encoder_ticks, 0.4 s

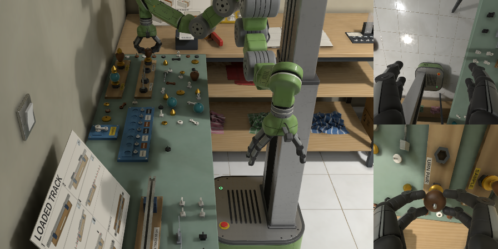R joints 30 24 7 76 129 136 88, 503 -444 73, 0 0 -100, 98 18 0, 30, tips 18 -25 129, 18 21 130, -18 20 129, -18 -23 130. L joints 94 -31 93 55 111 158 -160, 54 565 210, 0 0 -100, 100 7 0, 126, tips 18 74 147, 18 -74 147, -18 -74 147, -18 74 147. Torso joints 743. Base. Camera 305 1602 1016, 0 -83 -56, -100 0 -1
2394,2320,2132,2909,3516,3596,3054,30,18,-25,129,18,21,130,-18,20,129,-18,-23,130,3122,1697,3102,2671,3312,3851,231,126,18,74,147,18,-74,147,-18,-74,147,-18,74,147,743,0,0,2048

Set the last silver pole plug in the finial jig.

2394,2320,2132,2910,3516,3597,3054,36,18,-26,130,18,24,130,-18,26,131,-18,-26,131,3122,1697,3102,2671,3312,3851,231,126,18,74,147,18,-74,147,-18,-74,147,-18,74,147,743,0,0,2048
